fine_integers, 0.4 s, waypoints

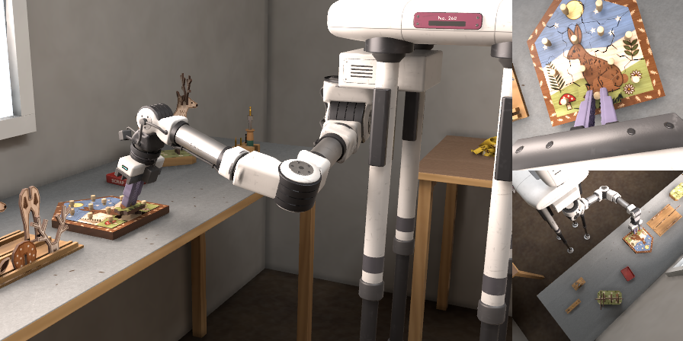R 667 344 911, 39 -4 -92, -10 -99 0, 10. Base. Camera -262 1586 1385, 42 -87 -25, -90 -43 1
66672,34438,91078,30565,-1596,6203,1034,0,0,0

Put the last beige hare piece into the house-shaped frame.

66700,34407,89932,30564,-1597,6201,11,-1,21,0
